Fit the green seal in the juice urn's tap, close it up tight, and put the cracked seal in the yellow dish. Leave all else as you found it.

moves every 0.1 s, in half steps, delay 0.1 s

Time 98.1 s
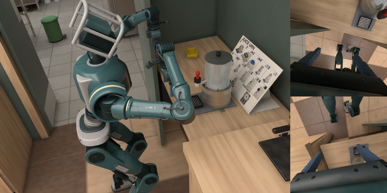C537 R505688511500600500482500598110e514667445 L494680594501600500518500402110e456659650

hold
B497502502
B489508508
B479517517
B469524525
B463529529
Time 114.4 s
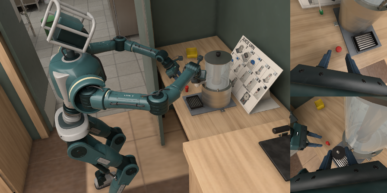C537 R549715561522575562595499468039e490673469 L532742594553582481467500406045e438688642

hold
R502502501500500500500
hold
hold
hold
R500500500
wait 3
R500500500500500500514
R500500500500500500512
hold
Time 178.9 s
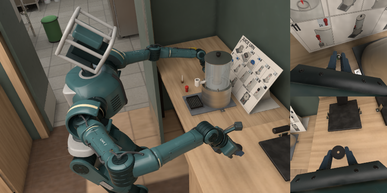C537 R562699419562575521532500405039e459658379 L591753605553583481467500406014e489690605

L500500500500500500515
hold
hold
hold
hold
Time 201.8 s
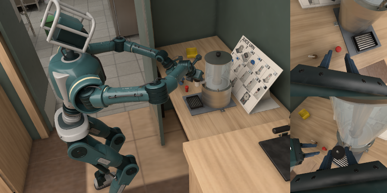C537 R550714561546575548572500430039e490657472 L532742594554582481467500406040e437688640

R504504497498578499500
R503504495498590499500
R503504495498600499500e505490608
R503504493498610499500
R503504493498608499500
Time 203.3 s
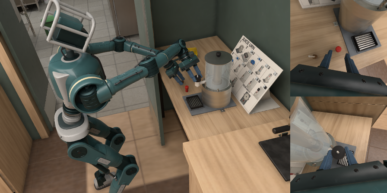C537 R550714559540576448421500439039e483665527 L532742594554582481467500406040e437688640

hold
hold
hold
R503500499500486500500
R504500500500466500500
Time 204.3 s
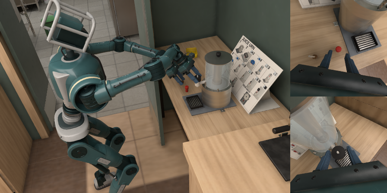C537 R551715559563575479469499405052e492656500 L532742594554582481467500406040e437688640

R497500507501392503500
R497500507502398501500e497502393
R497500507502406501500e491500414
R497500505502420501500e491504439
R497500505502434501500
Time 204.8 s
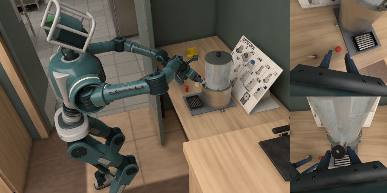C537 R550715561555575536556499417052e491655474 L532742594554582481467500406040e437688640

R498500504502438501500
R498500504502438501500
R497500501500438500500
R495500502501444498500
R497498501501466498500
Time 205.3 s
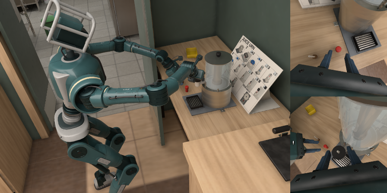C537 R550715562527575560591500459052e491665469 L532742594553582481467500406040e437688640

hold
R499500502
hold
hold
R500500500500500500460
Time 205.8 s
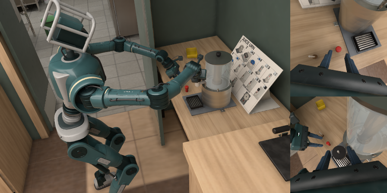C537 R549714562521575563595500468052e491666469 L532742594553582481467500406040e437688640

R501500503500500500460
R501500503500500500460
R496500503500504500461
R499500502499524502500
R500502500499546502500
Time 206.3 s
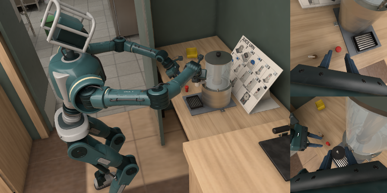C537 R550714562524575562594499465038e491665469 L532742594553582481467500406040e437688640

R500502500499560502500
R500502500499562502500
R500502500499560502500e502478525
R501502498499562502500e507502532
R501504498497578501500
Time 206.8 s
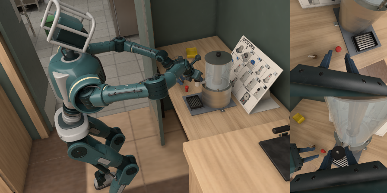C537 R551714561549575545567500426038e490656473 L532742594553582481467500406040e437688640

R500504496498592499500
R501504494498602499500
R501504494498610499500e497502629
R501504494498608499500
R500502496498598499500
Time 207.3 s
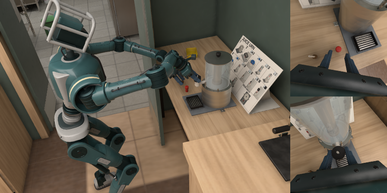C537 R551715560565575488481500402038e491656501 L532742594554582481467500406040e437688640

R499502497498586499500
R498502499498574499500
R498502499498560499500
R497502501498540499500
R499502502500520500500
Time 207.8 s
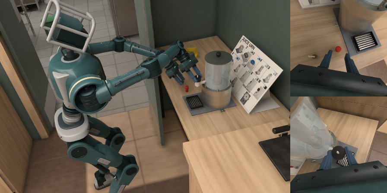C537 R550715559544575452426500432038e485664523 L532742594554582481467500406040e437688640

R499502502500504500500
hold
hold
R501502503500500500514
R501502503500500500513
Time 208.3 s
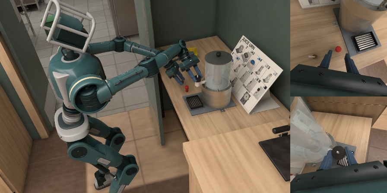C537 R550715558540575448421500439038e483666528 L532742594554582481467500406040e437688640

hold
hold
hold
R502500501500486500500
R502500501500466500500
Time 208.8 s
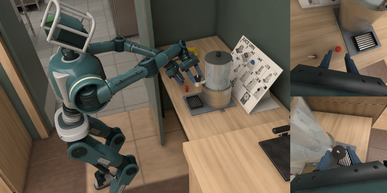C537 R550715559541575448421500438051e483666528 L532742594553582481467500406040e437688640

R502498501500448500500
R501500503500430500500
R502502505501418503500
R500502504501406503500
R498500508501394503500e512480369
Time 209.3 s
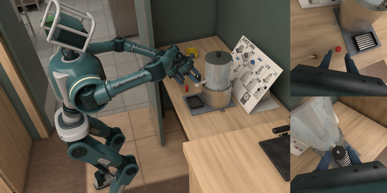C537 R551715560563575479469500405051e491658506 L532742594554582481467500406040e437688640

R496500509501390503500e504490374
R496500509502396501500e496498390
R497500507502406501500e491500414
R497500505502420501500e492504441
R498500504502432501500
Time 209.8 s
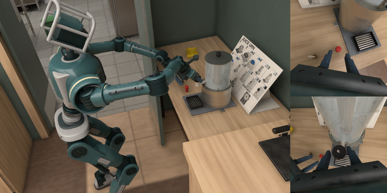C537 R550715562555575537556500417051e491655477 L532742594553582481467500406040e437688640

R498500504500438500500
R498500504500438500500
R496500503500438500500
R496500503503444499500
R497500501503466499500
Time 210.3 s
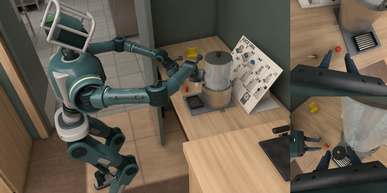C537 R550715562526575560591500460051e491663470 L532742594553582481467500406040e437688640

hold
hold
hold
R499500502500500500460
R499500502500500500460
R500500500500500500460
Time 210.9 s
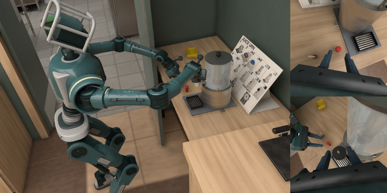C537 R549715562521575563595500468048e491667470 L532742594553582481467500406040e437688640

R497500501500500500461
hold
hold
R497500501499508502500
R500500500497532501500
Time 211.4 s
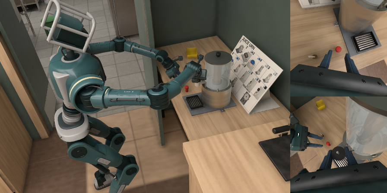C537 R550715562522575563595500468038e491666470 L532742594553582481467500406040e437688640

R501502498497554501500
R501502498497562501500
R501502498497562501500e499462522
R499502497498560499500e504492524
R499502497497568501500
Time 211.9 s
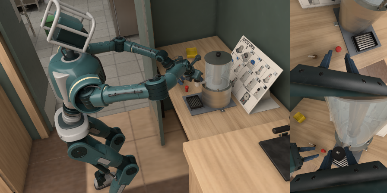C537 R551715562551575542564500423038e491657473 L532742594553582481467500406040e437688640

R499502497497580501500
R500504496498592499500
R500504496498604499500
R500502496498610499500
R499502497498604499500e485514632
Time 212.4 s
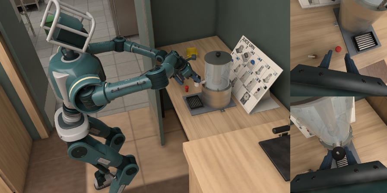C537 R551715560565576490485500401038e492657496 L532742594554582481467500406040e437688640

R498502499498592499500
R497502501498582499500
R499502502498568499500
R498502504498556499500
R499500506498534499500
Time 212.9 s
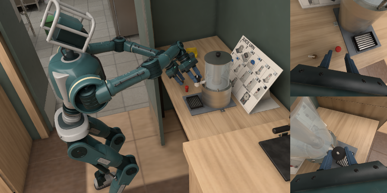C537 R550715558545576453427500431038e487663519 L532742594554582481467500406040e437688640

hold
hold
hold
R502502501500500500500
hold
hold
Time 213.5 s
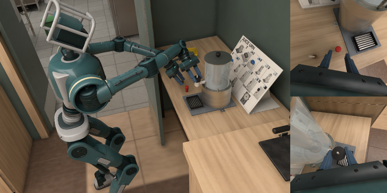C537 R550715558539576448420500440038e483666528 L532742594554582481467500406040e437688640

hold
R500500500
hold
hold
hold
R500500500500500500515
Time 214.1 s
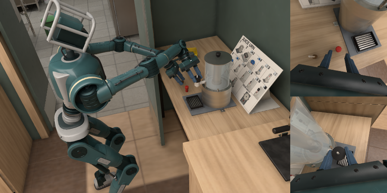C537 R550715558539576448420500440038e484666527 L532742594553582481467500406040e437688640

R500500500500500500513
hold
hold
R502500501500496500500
R503500504500480500500
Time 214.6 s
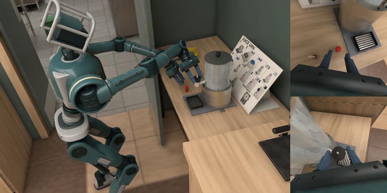C537 R550715558540576448421500439051e484666527 L532742594553582481467500406040e437688640

R502500505500462500500
R504500506500446500500
R504502506500430500500
R502502505500416500500
R500502504501402503500
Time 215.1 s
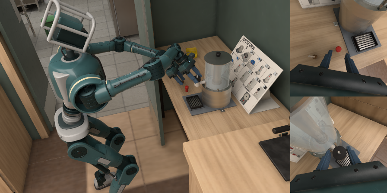C537 R551715560559575470456500410051e490660511 L532742594553582481467500406040e437688640

R498500508501392503500
R496500509501390503500
R495500506502396501500e494496394
R497500507502408501500e491498421
R497500505502422501500e491504443
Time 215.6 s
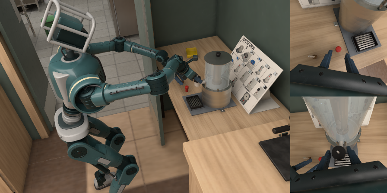C537 R550715561556576534553499415051e491656476 L532742594553582481467500406040e437688640

R498500504502434501500
R499500502502436501500
R498498504500436500500
R496500503500436500500
R496500503501450498500
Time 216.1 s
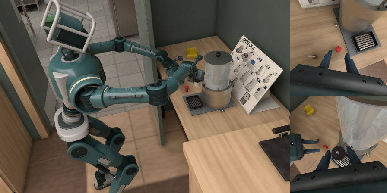C537 R550715562531576558588500453051e491661470 L532742594553582481467500406040e437688640

R497500501503476499500
hold
hold
R500502500498500499460
R498502499498500499460
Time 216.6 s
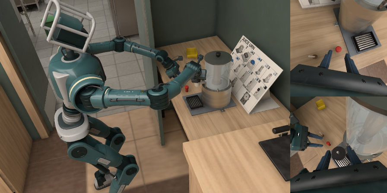C537 R549715562521575563595500468051e491667470 L532742594553582481467500406040e437688640

R497500501500500500460
R497500501500500500461
R497500501500504500500
R498500499499526502500
R501500498499548502500
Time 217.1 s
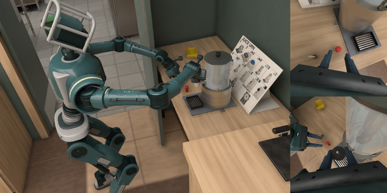C537 R549715562523575562594500465038e491666470 L532742594553582481467500406040e437688640

R501502498500560500500
R501502498499562502500e498456519
R499502497497560501500e503490521
R499502497497566501500
R500502496499580502500
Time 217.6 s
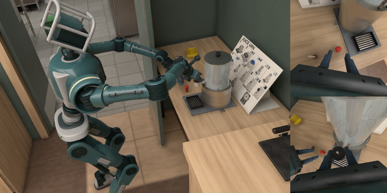C537 R551715561554575537557500418038e491658474 L532742594553582481467500406040e437688640

R500504496500592500500
R500504496500604500500
R499502493500612500500
R498502495498606499500
R497502496498596499500
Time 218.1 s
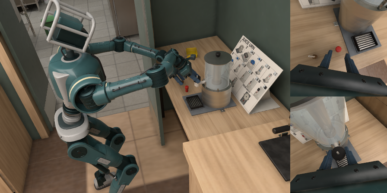C537 R551715559564576486479500402038e492658495 L532742594553582481467500406040e437688640

R496502498498586499500
R496502498498572499500
R497502501498560499500
R496502503498538499500
hold
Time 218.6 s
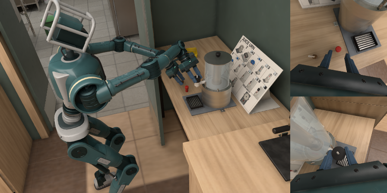C537 R550715558540576448421499438038e484667526 L532742594554582481467500406040e437688640

R500500504500502500500
hold
hold
R500500500500500500500
hold
hold
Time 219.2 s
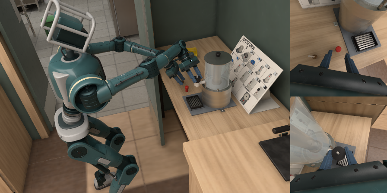C537 R550715558540575448421500439038e484667527 L532742594553582481467500406040e437688640

hold
R501500503500500500514
R499500502500500500513
R500500500
hold
hold
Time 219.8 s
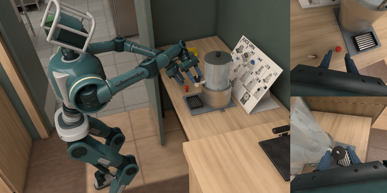C537 R550716558540576448421500439051e484667527 L532742594553582481467500406040e437688640

R501500503500486500500
R502502505500466500500
R503500504500448500500
R502500505502428501500
R502500505502414501500
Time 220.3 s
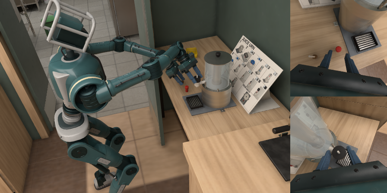C537 R550716559553575461440500420051e490661511 L532742594553582481467500406040e437688640

R499502506501402503500
R498502508499392502500
R498500508502390501500
R497500507502396501500e493496391
R495500506502404501500e491498416
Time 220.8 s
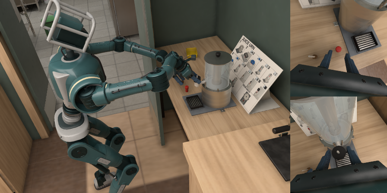C537 R551715561565575512519499402051e493658485 L532742594554582481467500406040e437688640

R497500507502420501500e491504443
R497500505502432501500
R498500504500436500500
R498498504500436500500
R496500503500434500500
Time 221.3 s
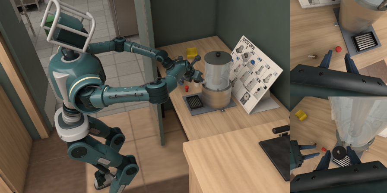C537 R550715562541576551579500438051e491661470 L532742594553582481467500406040e437688640

R497500501500450500500
R497500501503476499500
hold
hold
R500500500498500499460
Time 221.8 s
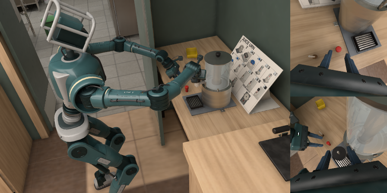C537 R549715562521575563595500468051e491668470 L532742594553582481467500406040e437688640

R500500500498500499460
R498500499500500500460
R496500500499500502461
R496500500499504502500
R497500501500524500500
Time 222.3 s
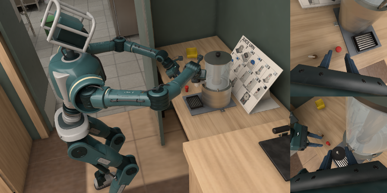C537 R549715562522575562595499467039e491667470 L532742594553582481467500406040e437688640

R498500499499548502500
R499500497499560502500
R499502497499562502500
R497502496499562502500e503474528
R497502496499568502500
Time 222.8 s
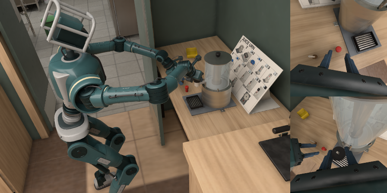C537 R550715562544575549575499433039e491659471 L532742594553582481467500406040e437688640

R497502496499582502500
R498502495499594502500
R498502495499604502500
R496502494498610499500
R496502494498606499500
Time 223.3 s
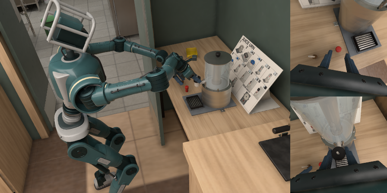C537 R551715560565576499498500400039e492657495 L532742594553582481467500406040e437688640

R495502496498596499500
R495502497498584499500
R496502500498572499500
R496500500498558499500
R496500503498536499500
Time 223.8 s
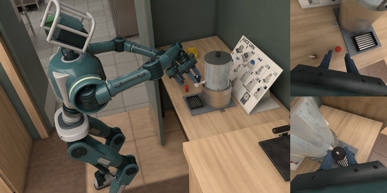C537 R550716558548576456432500427039e488663518 L532742594553582481467500406040e437688640

hold
hold
hold
R500500500500500500500
hold
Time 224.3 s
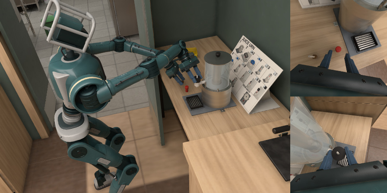C537 R550716558540576448421500439039e484666526 L532742594554582481467500406040e437688640

hold
hold
R499500502500500500514
R499500502500500500513
hold
hold
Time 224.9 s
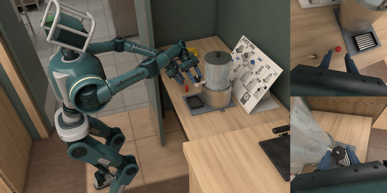C537 R550716558540576448421500439051e484666526 L532742594553582481467500406040e437688640

hold
R502500501500482500500
R502500505500458500500
R503500504500436500500
R502502505499422502500
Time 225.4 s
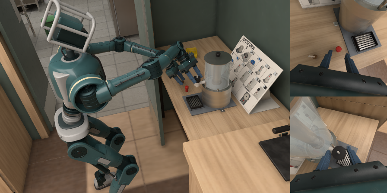C537 R550716559553575461440500420052e489662514 L532742594553582481467500406040e437688640

R502502505499412502500
R499502506501400503500
R497500507502390501500
R496500509502392501500
R496500509502398501500e493498402
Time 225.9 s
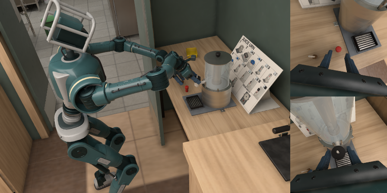C537 R550716560565575510516499401052e493657489 L532742594554582481467500406040e437688640

R497500507502412501500e490498427
R497498505502424501500e491506447
R497500505502434501500
R498498504500436500500
R497498501500436500500
